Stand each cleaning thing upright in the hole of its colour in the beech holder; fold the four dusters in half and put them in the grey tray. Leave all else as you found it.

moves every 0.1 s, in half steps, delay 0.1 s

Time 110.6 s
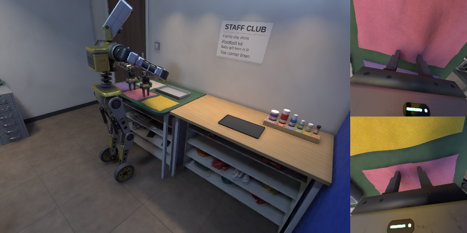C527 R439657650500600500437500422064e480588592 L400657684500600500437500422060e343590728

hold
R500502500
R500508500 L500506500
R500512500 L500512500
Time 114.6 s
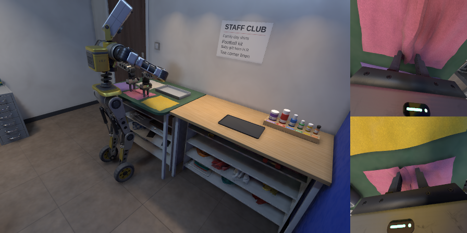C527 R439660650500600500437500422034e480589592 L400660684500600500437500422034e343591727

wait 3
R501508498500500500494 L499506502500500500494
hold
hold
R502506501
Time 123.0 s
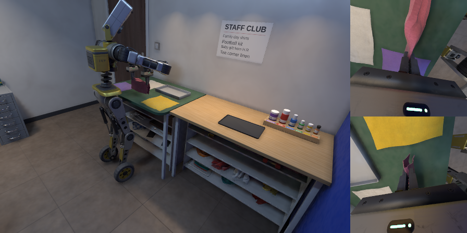C527 R445627653502600503437504423004e486574592 L404627686502600503437504423003e351578732

R574488526511500491500 L573488528511500491500
R576494527512500489500e508484474 L576494527512500489500
R577496529512500489500e507486476 L577496529512500489500
R577496529514500490500e505488479 L576496530514500490500
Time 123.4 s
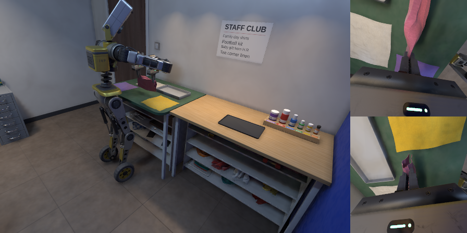C527 R461624659510599512437515423004e487570587 L421624692510599512437515424003e361576731

R575496529514500490500 L576498530514500490500
R576498527512502489500 L575498529512500489500
R575496529512502489500 L575496529512502489500
R575496529512500489500 L575496529513502487500
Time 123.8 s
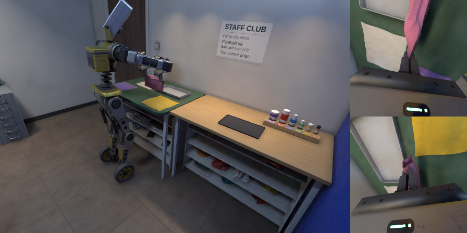C527 R478623665517596521439527426004e488569584 L437623698517596521439527426003e370575728

R576496527512500489500 L577496529513500487500
R576496527514500490500 L577498529512500489500
R576496527515500489500 L576496527512500489500
R576496527513500487500 L575496529512500489500
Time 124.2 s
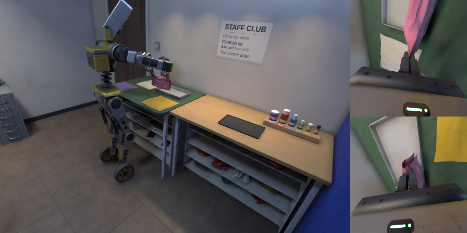C527 R495622671525592530441539429004e488569582 L454622704524592530441539429003e379573723

R576496527512500489500 L575496529512502489500
R575498529512502489500e499500509 L576496530512502489500
R576498527512502489500e499498512 L576496530515500489500
R576496527512500489500e498502513 L576496527515500489500
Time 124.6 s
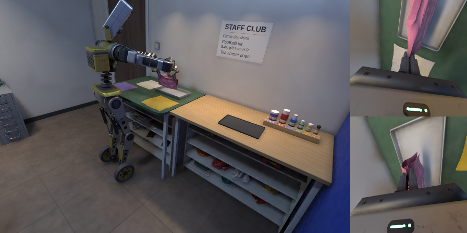C527 R512621677532587538444550434004e488569585 L471621711532587538444549433003e388571717

R573496528514500490500e499502516 L576498527512500489500
R573496528514500490500e498502521 L575498529512500489500
R568502525512500489500 L569504527512502489500
R556508521511500491500 L557510522511502491500
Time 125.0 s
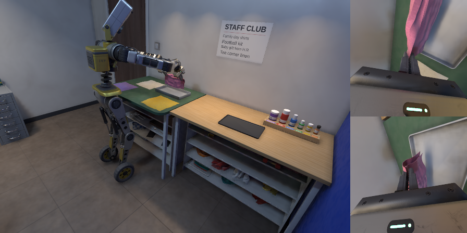C527 R528621683538580546449560439004e487570589 L487621717538580546448560439003e398571707

R536522515507500493500 L538522516508500491500
R519530511506502495500 L519530511505500493500
R507528507505502496500 L508530506503500495500
R503520502502500497500 L502522504
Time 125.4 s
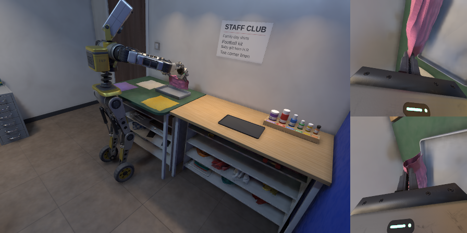C527 R535626686542575550451566443004e486574592 L495626720542576550451566442003e401573702

R503510499
R500504500 L500504500
hold
hold
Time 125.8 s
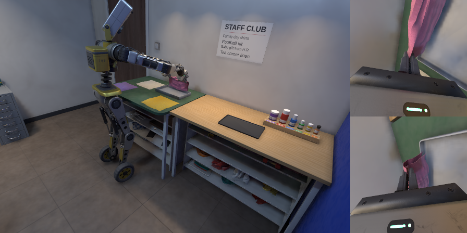C527 R535628686543575551452567443004e486574592 L495628720543575551452566443003e401574701

hold
hold
hold
hold
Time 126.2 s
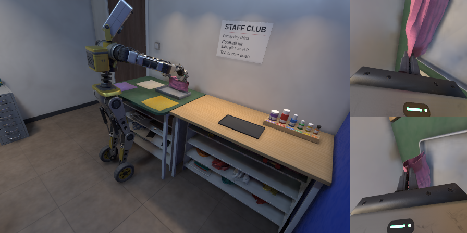C527 R535628686543575551452567443004e486574592 L495628720543575551452566443003e401574701

hold
hold
hold
hold
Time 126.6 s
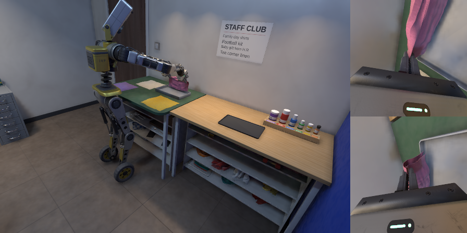C527 R535628686543575551452567443004e486574592 L495628720543575551452566443003e401574701

R498506496 L497506498503500499500
R495512494503500499500 L495512494
R491520492 L491520492
R489524488 L488524489501500498500
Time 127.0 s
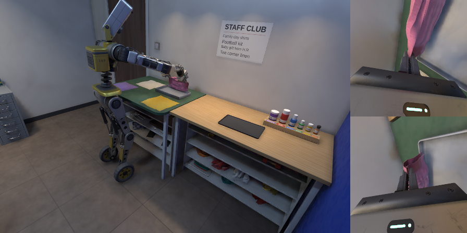C527 R534630685543574551452567444004e485576590 L494630719543574552452567443003e400575702

R486528485501500498500 L486528485
R484530482 L484530482503500499500e492508504
R482530480501500498500 L482530480504500498500e495502507
R480530479503500499500 L482528480e493504507
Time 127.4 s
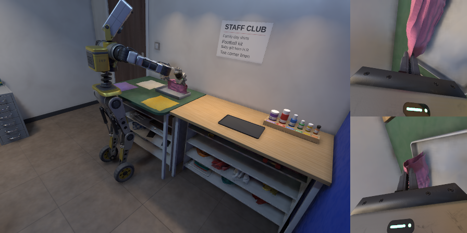C527 R531636682544573552453568444004e485579586 L491636716544573553453569445003e399577703

R481528478503500499500 L481528478e495504504
R482526476501500498500 L480528476500500500500e498500503
R481528475501500498500 L480526476e496502502
R480528476 L480526476e494508501
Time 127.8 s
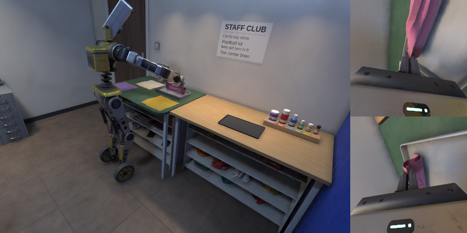C527 R527642677545572553453569445004e484582580 L487642711545572553453570445003e398578704

R480526476 L480528476501500498500e497506501
R481526475501500498500 L480526476e503498499
R481526475 L481526475
R479526474 L481524475
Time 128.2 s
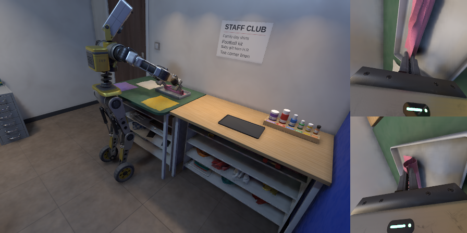C527 R522648671545571554454570445004e482585575 L482648706546571553454570446003e397579704

R481522478 L480524476502500501500e502506494
R484520482 L482522480e503496495
R487516484501500498500 L487516484501500498500e506498495
R489514485 L489512488
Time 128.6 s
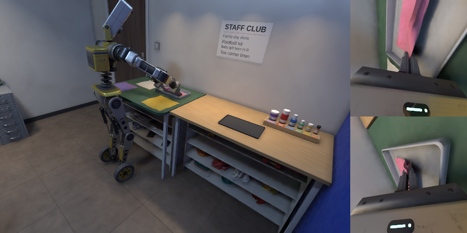C527 R518653667545571554454570446004e481587571 L478653701546571554454571446003e398580703

R492510490 L491510489
R495508494 L493508493
R498504496
hold
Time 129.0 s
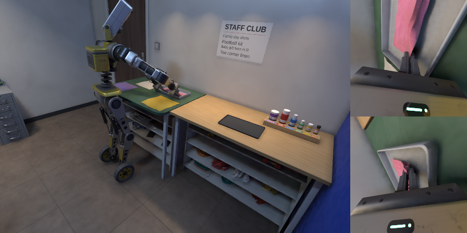C527 R517655665546571554455571446004e480588569 L476655699546570554454571446003e398580702

hold
hold
R500500500500500500520 L500500500500500500521
R498498499 L498500499
R498494496 L498496496
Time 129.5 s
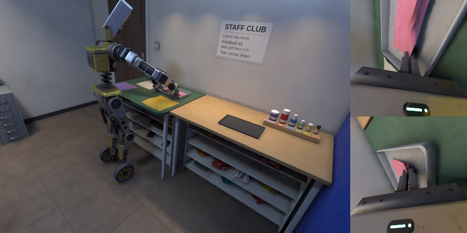C527 R517655665546571554455571446021e480588569 L476655699546570554454571446020e398580702

R495492494 L495492494
R493488493 L492488490
R490486490 L491484489
R489482485 L489480488
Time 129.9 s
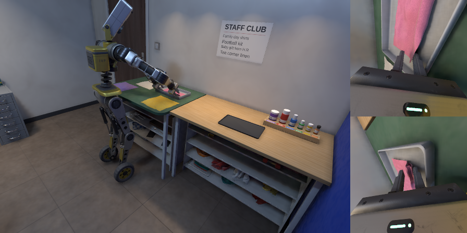C527 R515652663546571554455571446024e481587567 L475653697546570554454571446024e397579704

R485480483 L486478485
R484474482 L485476480
R483472479 L483474479
R483472479 L483472479
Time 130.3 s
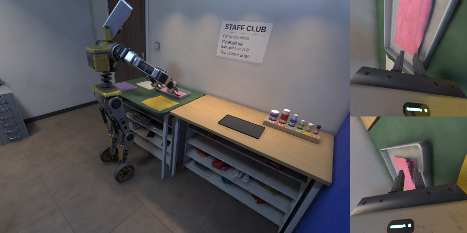C527 R512647659546571554455571446024e481584561 L472648693546570554454571446024e397576706

R484476482 L484474482
R487482487 L487482487
R492490490 L492490490
R496496495 L496496495
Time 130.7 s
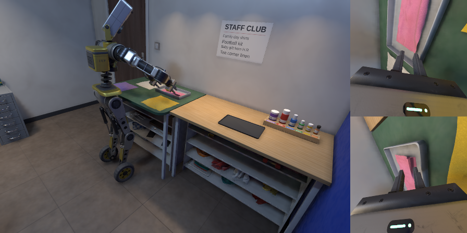C527 R509643656546571554455571446024e480581557 L469643690546570554454571446024e397574707

hold
hold
R496492485495500504505 L497492486495500504505
R493484468489500509514 L494484467489498509514
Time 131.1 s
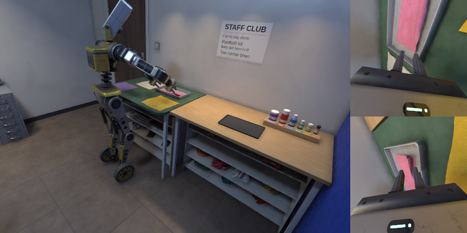C527 R508642655545571554454570445027e480580556 L468642689546571554454571446024e397574707

R491476450483500515500 L492476448483498515500
R487474438478498519508 L487472438478500519507
R485474434476498520500 L486474432475500519500
R483478433476500520505 L486478432475498519506
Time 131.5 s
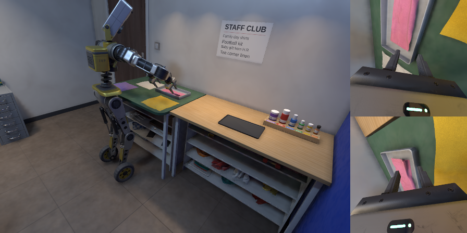C527 R506637643536583543447556436046e480571549 L466637677536583543447556437045e399571705

R482486430475500519500 L486486432476498520500
R484492428475498519503 L485492429476500520503
R484498428476498520500 L484498428476500520500
R484502428476500520500 L484502428475498519500
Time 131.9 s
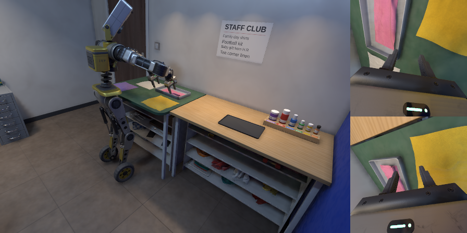C527 R502634628523593527441536428054e478565543 L462634662523594527440535428054e403572699

R485510427476500520500 L485508427475498519500
R485514427476500520500 L484514428476500520500
R485518434478500519500 L485518434479500517500
R486518442480500515503 L488516443481500514503
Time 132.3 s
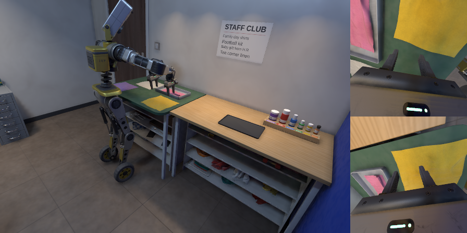C527 R498636612508599511437513423054e476563538 L458636646508599510437512423054e405576692

R490514454485500511500 L490514457485500511500
R493510468490500508500 L493510471490500508500
R496506485495500504500 L497506483495500504500
hold
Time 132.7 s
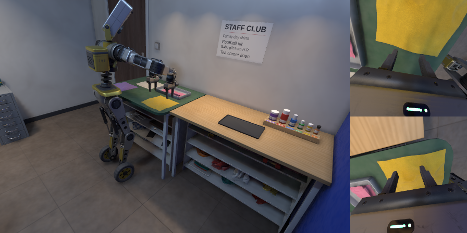C527 R496639603500600501437501422057e475563537 L456639638500600500437500422057e406579688

L500500500
hold
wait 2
R500512500 L500512500
R500524500 L499524502
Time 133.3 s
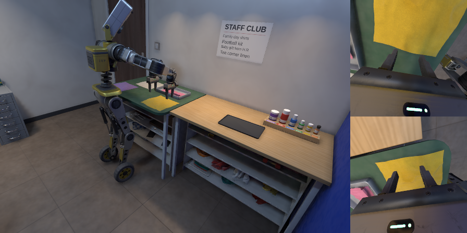C527 R496639603500600501437500422057e475563537 L457639637500600500437500422057e406579688

R499538502 L499538502
R496546502 L499546502
R497548501 L500550500
R497548501498498499500e509512518 L498550499
